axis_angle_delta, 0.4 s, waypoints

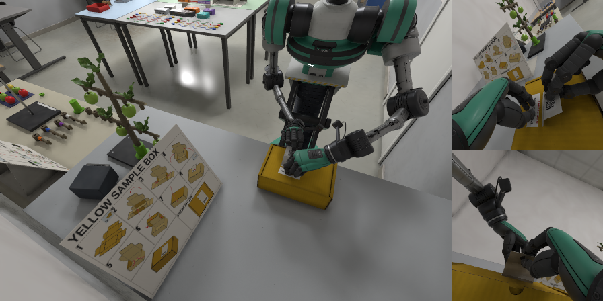R 515 11 904, 96 21 -19, 23 -17 96, 0, tips 15 42 123, 24 50 125, 6 52 124, -10 43 56, -22 42 51. L 584 16 880, 9 -25 -96, -33 91 -26, 3, tips 16 -39 124, 24 -57 125, 7 -56 125, -10 -40 66, -22 -39 60. Base. Camera 1056 9 1497, -59 -30 -75, -40 92 -6

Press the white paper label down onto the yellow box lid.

right position: 0.0 0.0 0.0; rotation: 0.67 -0.65 -0.35 0.1; thumb: 0.0 -0.2 0.0; index: 0.0 0.1 0.0; middle: 0.0 0.2 0.0; ring: 0.0 0.0 0.0; little: 0.0 0.0 0.0
left position: 0.0 0.0 -0.8; rotation: 0.71 0.70 -0.02 0.3; gripper: 1.4; thumb: -0.3 1.1 0.2; index: 0.0 0.0 0.0; middle: 0.0 0.0 0.0; ring: 0.0 0.0 0.0; little: 0.0 0.0 0.0
base: 0.0 0.0 0.0
